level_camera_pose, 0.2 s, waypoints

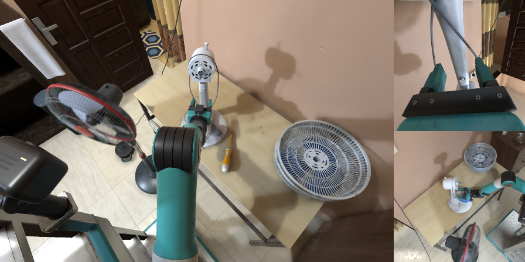R -17 644 526, 13 14 98, -99 0 13, 62. Camera 1589, -5 86 51, 100 6 0
R496661382513514598401500513062

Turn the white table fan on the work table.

R496661386513514598401500513057
